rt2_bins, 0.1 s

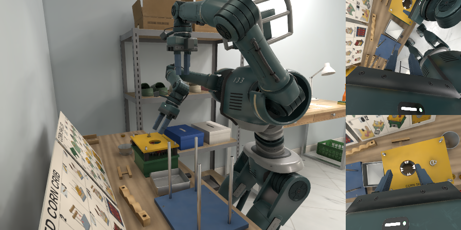R 416 -99 177, 53 12 -84, 25 -97 2, 62. L 331 31 431, 1 0 -100, -86 -50 0, 30. Base. Camera 508 849 455, -16 -96 -22, -99 17 -2

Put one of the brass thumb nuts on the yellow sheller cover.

0 128 108 128 126 136 127 165 128 128 128 128 128 128 186 128 128 128
